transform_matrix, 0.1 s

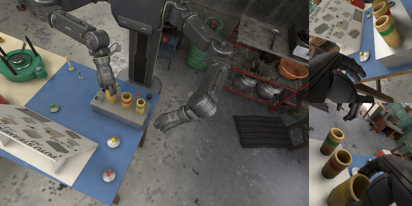R 536 53 179, 0 0 -100, 77 64 0, 42, tips 13 10 105, 20 65 105, 5 65 105, -9 36 47, -18 35 43. L 605 320 152, 0 0 -100, -42 91 0, 32, tips 13 -17 105, 20 -62 105, 5 -62 105, -8 -34 56, -18 -33 50. Base. Camera 929 285 805, -53 -5 -84, -30 94 14
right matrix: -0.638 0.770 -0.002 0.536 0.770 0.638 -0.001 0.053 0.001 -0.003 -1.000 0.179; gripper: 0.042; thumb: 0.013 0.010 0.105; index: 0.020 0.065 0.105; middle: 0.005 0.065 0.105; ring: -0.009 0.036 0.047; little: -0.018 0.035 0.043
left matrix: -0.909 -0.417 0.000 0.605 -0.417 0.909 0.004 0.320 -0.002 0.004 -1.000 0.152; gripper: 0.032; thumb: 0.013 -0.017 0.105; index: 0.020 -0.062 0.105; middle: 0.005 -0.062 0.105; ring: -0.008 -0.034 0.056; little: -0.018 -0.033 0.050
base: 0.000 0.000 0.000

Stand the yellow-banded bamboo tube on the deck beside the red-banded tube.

right matrix: -0.638 0.770 -0.003 0.536 0.770 0.638 0.000 0.052 0.002 -0.002 -1.000 0.175; gripper: 0.028; thumb: 0.014 0.026 0.103; index: 0.019 0.057 0.104; middle: 0.005 0.057 0.103; little: -0.018 0.035 0.042
left matrix: -0.909 -0.417 0.000 0.605 -0.417 0.909 0.005 0.320 -0.002 0.004 -1.000 0.152
